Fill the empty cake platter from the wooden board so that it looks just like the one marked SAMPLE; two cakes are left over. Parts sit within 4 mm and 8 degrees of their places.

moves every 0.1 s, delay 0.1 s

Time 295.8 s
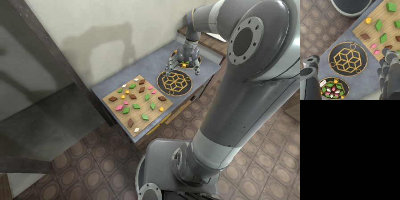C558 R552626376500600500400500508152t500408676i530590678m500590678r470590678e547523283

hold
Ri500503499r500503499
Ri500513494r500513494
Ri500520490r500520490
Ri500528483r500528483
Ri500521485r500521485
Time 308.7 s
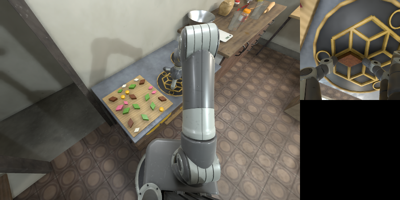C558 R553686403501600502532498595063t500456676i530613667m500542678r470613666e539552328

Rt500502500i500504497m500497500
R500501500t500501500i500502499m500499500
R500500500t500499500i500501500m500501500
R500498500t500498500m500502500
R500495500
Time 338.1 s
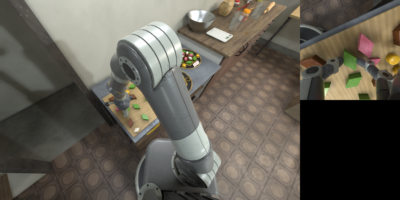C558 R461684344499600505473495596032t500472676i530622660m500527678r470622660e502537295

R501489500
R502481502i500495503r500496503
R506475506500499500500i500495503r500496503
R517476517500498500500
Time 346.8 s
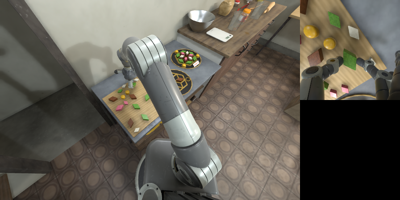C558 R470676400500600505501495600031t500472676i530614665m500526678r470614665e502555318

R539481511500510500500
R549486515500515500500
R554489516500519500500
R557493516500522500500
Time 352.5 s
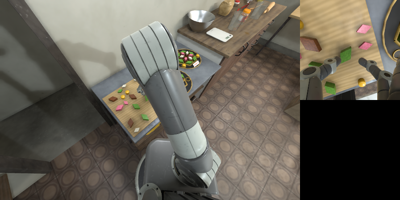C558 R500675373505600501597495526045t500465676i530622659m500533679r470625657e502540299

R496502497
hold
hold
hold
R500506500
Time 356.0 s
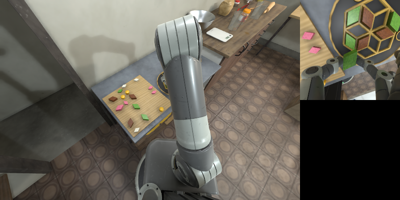C558 R549668396505600500597495524031t500471676i530613665m500525678r470613666e524545319

R551507524
R545509521
R535511517e514518519
R526513512
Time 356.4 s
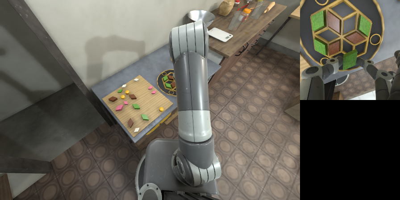C558 R571672406505600501597495523031t500471676i530613665m500525678r470613666e533553329

R514514507501501499500
R504513502
R500509500
R500506499
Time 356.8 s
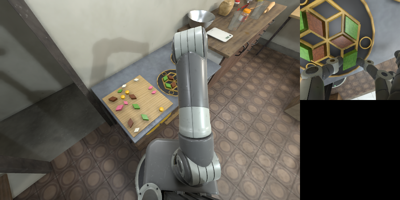C558 R576678408505600501597495522031t500471676i530613665m500525678r470613666e535557332

hold
hold
hold
hold
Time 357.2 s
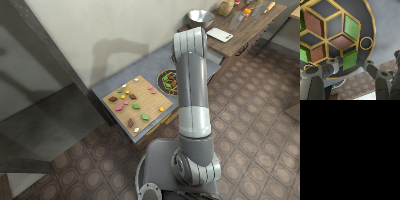C558 R576679408505600501597494522031t500471676i530613665m500525678r470613666e535558332

R500505500
R499510500
R499512501
R500511501
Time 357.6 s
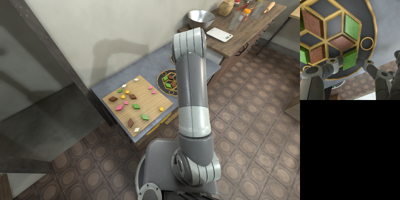C558 R576682408505600501597494522031t500471676i530613665m500525678r470613666e535559334

R500509500
R500506499
hold
R500500500
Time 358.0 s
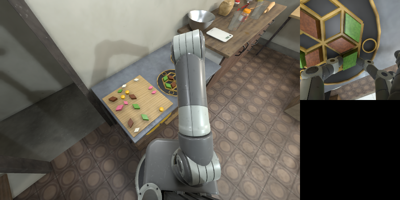C558 R576686408505600501597494522031t500471676i530613665m500525678r470613666e535561335

hold
hold
R500501500t500501499m500498499
Rt500500499m500499500
R500500500t500498500m500501500
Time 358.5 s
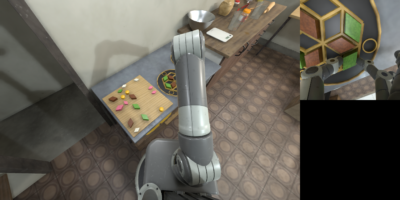C558 R576686408505600501597494522032t500471676i530613665m500526678r470613666e535561335

R500498500t500497500m500503500
R500493500t500496501m500504500
R499488499t500495500i500503498m500506500r500503498
R497481497t500497500i500507495r500507495
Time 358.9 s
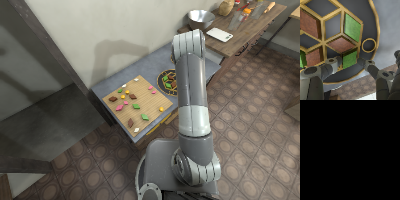C558 R576683408506600501597494522040t500467676i530614665m500530679r470613666e535559333

R493476493i500508495r500509493
R482476483i500507495r500508494
R470480471499499500500i500504496
R462485463499498500500i500502498r500503497
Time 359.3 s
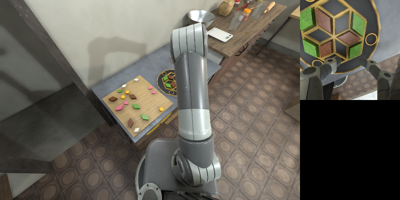C558 R568673401505600502597494523044t500465676i530622660m500533679r470623658e530549325

R458490458499498500500i500504496
R457494457499498500500i500505496
R456496457499497500500r500501499
R456498457499497500500
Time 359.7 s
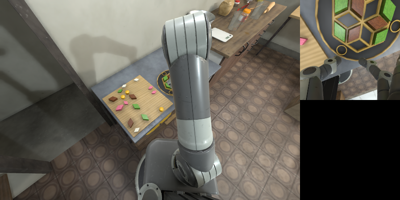C558 R549670382505600502596494526044t500465676i530624658m500533679r470624657e522538308

R456499456499497500500i500501499
R456501457499497500500
R456502457499497501500
R456503457499497501500
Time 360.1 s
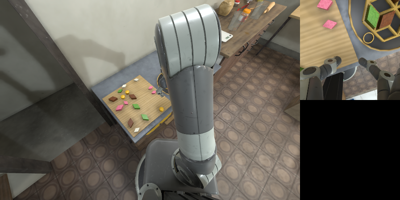C558 R529670363505600502595494531044t500465676i530625657m500533679r470624657e518530293

R456504457499497500500
R456505458499497500500
R457506458
R462506462499498500500
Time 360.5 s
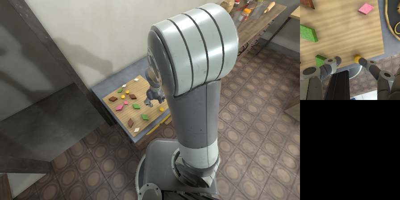C558 R509672345505600502594494534044t500465676i530625657m500533679r470624657e515527281

R467506467
R474506475500499501500
R481506481500499501500
R488505487
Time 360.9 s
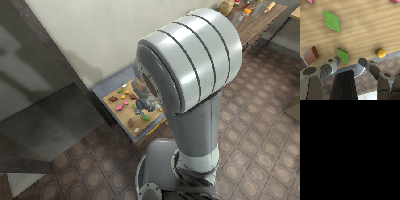C558 R497675333505600503593494536044t500465676i530625657m500533679r470624657e513526276

R492503493
R496501497
hold
hold
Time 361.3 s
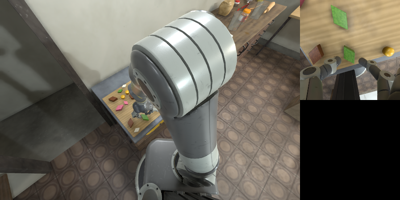C558 R494676331505600502593495536044t500465676i530625657m500533679r470624657e512527276

hold
R500507500
R500514501
R500516501
R501514500
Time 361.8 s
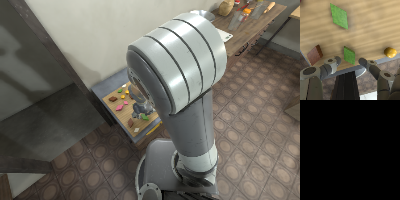C558 R494680331505600502593495536044t500465676i530625657m500533679r470624657e508529279

R501511499
R500507500
R500503500
hold
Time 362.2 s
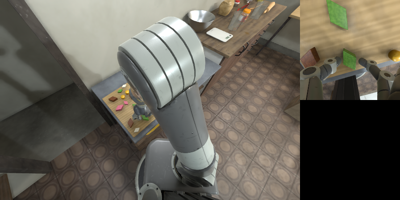C558 R494684331505600502593495536044t500465676i530625657m500533679r470624657e506530281

hold
hold
Rt500505500m500494500
R500500500
Rt500505500m500494500
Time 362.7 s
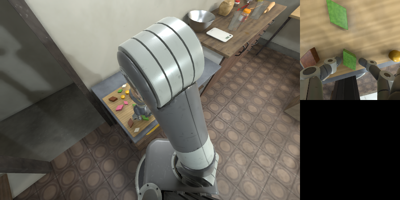C558 R495684331505600502593495536040t500467676i530625657m500530679r470624657e506530281

Rt500505500m500494500
Rt500505500m500494500
Rt500501500m500497499
Rt500502499i500497502m500495498r500497503
